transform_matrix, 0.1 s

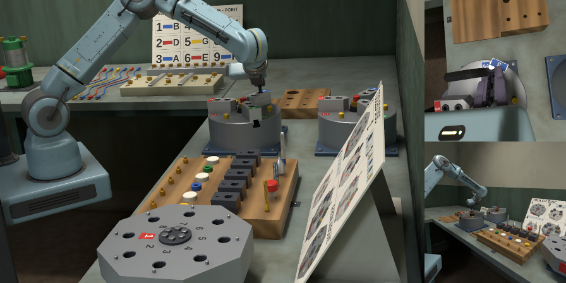R 660 -129 160, 44 55 -71, 81 -59 4, 8. Base. Camera -163 -1643 622, 37 86 -35, 90 -42 -9
matrix: 0.392 0.809 0.438 0.660 0.592 -0.586 0.553 -0.129 0.704 0.042 -0.709 0.160; gripper: 0.008
base: 0.000 0.000 0.000

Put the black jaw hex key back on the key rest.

matrix: 0.387 0.808 0.445 0.660 0.593 -0.588 0.550 -0.130 0.706 0.051 -0.707 0.174; gripper: 0.000
